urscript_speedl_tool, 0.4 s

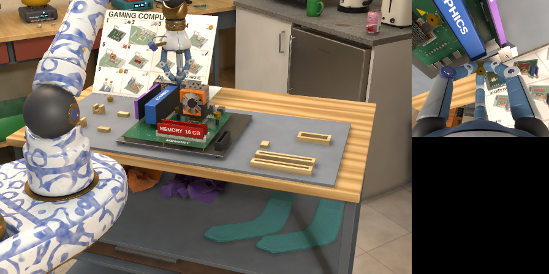R -95 513 1527, 0 100 0, -24 0 97, 13, tips 0 -14 147, 13 7 146, -13 7 145. Base. Camera 638, -1 43 90, 100 2 0

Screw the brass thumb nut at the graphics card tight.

speedl(in_tool([0.001, -0.001, -0.002, 0.01, 0.00, 2.18]), a=5)
rq_move(254)
set_thumb([0.000, 0.000, 0.000])
set_index([0.000, 0.000, 0.000])
set_middle([0.000, 0.000, 0.000])
set_base([0.000, 0.000, 0.000])
